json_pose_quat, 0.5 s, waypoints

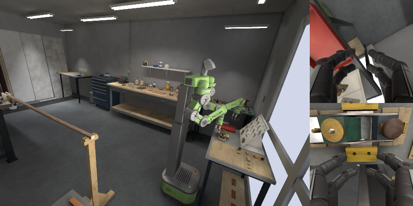R 270 107 45, -3 0 -100, 0 -100 0, 55, tips 18 -34 147, 18 36 147, -18 15 143, -18 -16 143. L 441 476 97, 0 0 -100, 54 84 -1, 26, tips 18 21 146, 18 -21 147, -18 -21 147, -18 21 147. Base. Camera 278 -1432 766, -44 84 -32, 87 49 8
{"right": {"position": [0.270, 0.107, 0.045], "rotation": [0.001, 1.000, -0.001, -0.013], "gripper": 0.055, "thumb": [0.018, -0.034, 0.147], "index": [0.018, 0.036, 0.147], "middle": [-0.018, 0.015, 0.143], "ring": [-0.018, -0.016, 0.143]}, "left": {"position": [0.441, 0.476, 0.097], "rotation": [0.001, -0.284, -0.959, 0.002], "gripper": 0.026, "thumb": [0.018, 0.021, 0.146], "index": [0.018, -0.021, 0.147], "middle": [-0.018, -0.021, 0.147], "ring": [-0.018, 0.021, 0.147]}, "base": [0.000, 0.000, 0.000]}

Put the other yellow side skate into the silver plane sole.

{"right": {"position": [0.270, 0.107, 0.030], "rotation": [0.000, 1.000, -0.002, -0.013], "gripper": 0.041, "thumb": [0.018, -0.030, 0.146], "index": [0.018, 0.029, 0.146], "middle": [-0.018, 0.026, 0.145], "ring": [-0.018, -0.027, 0.145]}}
